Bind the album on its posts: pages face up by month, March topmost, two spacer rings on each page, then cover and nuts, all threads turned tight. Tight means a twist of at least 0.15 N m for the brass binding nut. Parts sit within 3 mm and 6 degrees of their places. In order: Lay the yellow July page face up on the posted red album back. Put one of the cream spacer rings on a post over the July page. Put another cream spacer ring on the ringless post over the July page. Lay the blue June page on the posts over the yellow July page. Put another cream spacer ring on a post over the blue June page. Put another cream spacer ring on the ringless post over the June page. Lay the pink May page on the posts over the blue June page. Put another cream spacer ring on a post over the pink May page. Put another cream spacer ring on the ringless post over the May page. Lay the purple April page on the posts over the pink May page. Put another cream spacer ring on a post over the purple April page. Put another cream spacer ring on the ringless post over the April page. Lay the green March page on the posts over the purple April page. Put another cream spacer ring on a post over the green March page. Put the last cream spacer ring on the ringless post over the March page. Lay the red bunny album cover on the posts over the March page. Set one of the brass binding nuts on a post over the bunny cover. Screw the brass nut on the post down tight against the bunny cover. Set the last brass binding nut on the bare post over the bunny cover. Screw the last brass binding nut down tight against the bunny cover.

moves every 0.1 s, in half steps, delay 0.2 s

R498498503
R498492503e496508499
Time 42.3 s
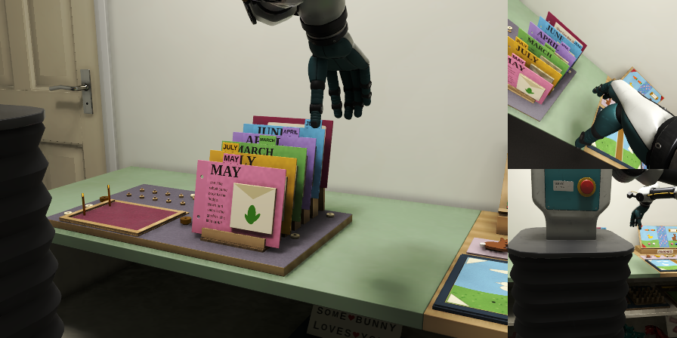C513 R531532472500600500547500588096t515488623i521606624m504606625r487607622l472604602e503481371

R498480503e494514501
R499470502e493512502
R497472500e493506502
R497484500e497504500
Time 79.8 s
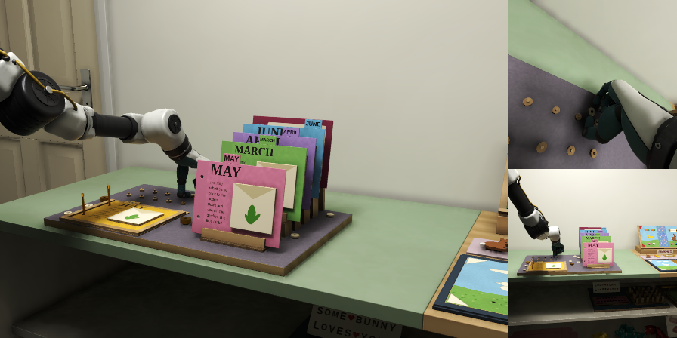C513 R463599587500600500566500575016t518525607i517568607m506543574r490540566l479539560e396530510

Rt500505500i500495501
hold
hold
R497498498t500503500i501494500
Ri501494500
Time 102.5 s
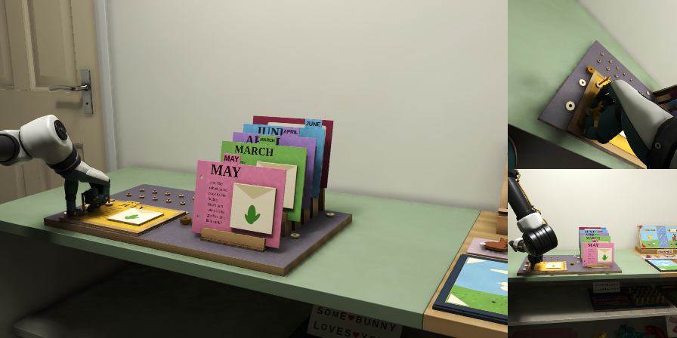C513 R407597550500600500549500587016t517524607i518565608m507544569r490541562l478540556e375533452

R499486502
R499472502r500500502l501500501
R498450503m500500501
R498436503
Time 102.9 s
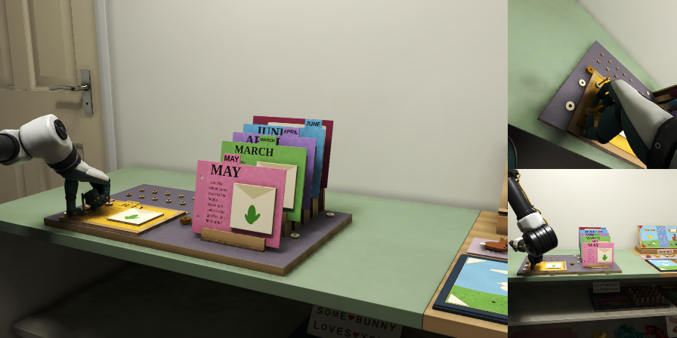C513 R407595550500600500549500587016t517525606i518569608m507543573r490540565l478539559e377532452

R498440503
R499456502
R499476502
hold
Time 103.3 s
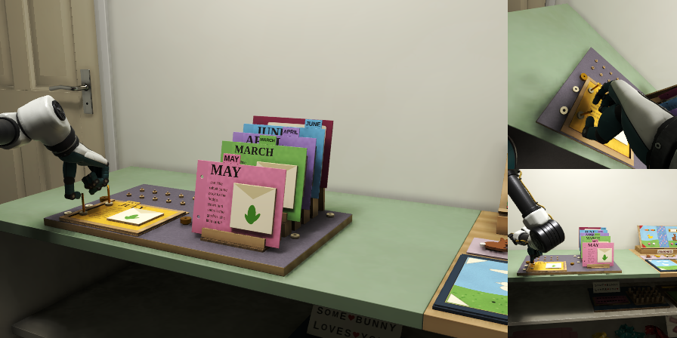C513 R406585550501600500549500587016t517525606i518569608m507543574r490540566l479539559e383528449

hold
hold
Rt500499502i499501502m500500501
Rt501494509i499508510m499501511
Rt502482517i501522517m498510532
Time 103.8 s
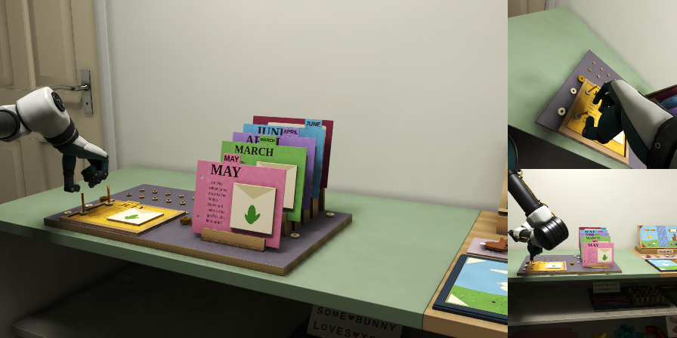C513 R407583550500600500549500587016t517525606i518569608m507543574r490540566l479539559e385527449

Rt499470515i505531513m499538546
Rt498470508i504525506m500560538
Rt498481501i505511500m502545520
Rt498492499i503505500m502527503
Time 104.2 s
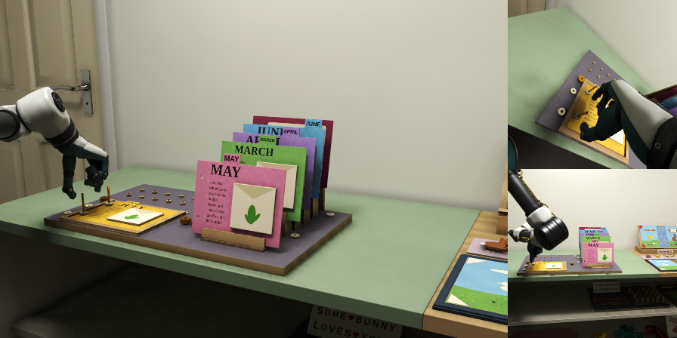C513 R407583550500600500549500587063t518502624i519596625m504563616r490540566l479539559e385527449

Rt499497499i503503499m501512499
Rm500508499
hold
hold
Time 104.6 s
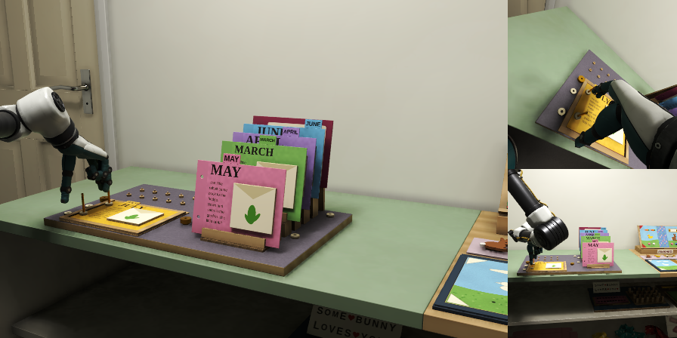C513 R407583550500600500549500587096t515489623i523605624m507604625r490540566l479539559e384527449

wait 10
R514494505496498492500t500512501i500490501m500492500
R533488510489498484500t500517501i500484501m500487500
R565478517479496471500i500485501m500488500
R591472522470496460500t499513500i500487500m500488500
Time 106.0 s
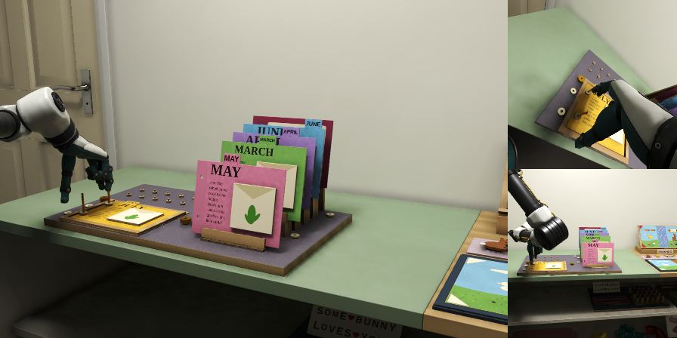C513 R408583550503600498549500587092t516494624i524600625m506602625r490540566l479539559e385527451

R609466525465494453500t499515500i500487500m500488500
R615466525463494449500t500515500i500488500m500488500
R617466524462492448500t500513500i500488500m500488500
R616468523462494448500t500510500i500488500m500488500
